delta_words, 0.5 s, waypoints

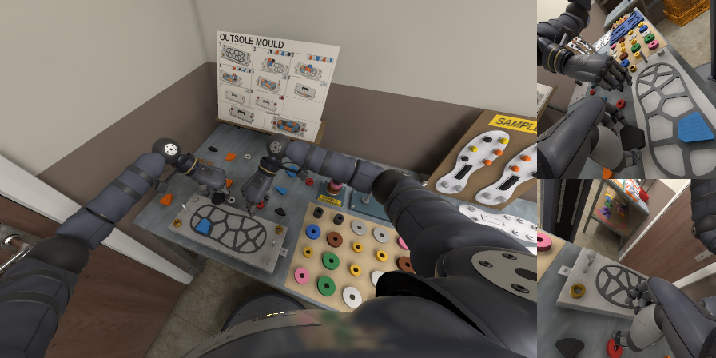R -32 558 312, -2 100 -1, -66 -2 -75, 30, tips 15 16 124, 15 78 125, 6 44 74, -10 40 65, -22 40 59. L -175 553 353, 2 100 0, -99 2 11, 28, tips 15 -17 124, 15 -76 125, 6 -45 64, -10 -42 58, -21 -41 52. Base. Head -14 52. Camera 630, 0 79 61, 100 0 0

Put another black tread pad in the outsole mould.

R right 73 down 28 away 21 ccw 26 open 1t500501500i500499500m500500500r500500500l501499501 L left 2 down 13 near 50 cw 15 close 15t500493499i501507499m500500501r500500500l501500501 B500500500 E500500
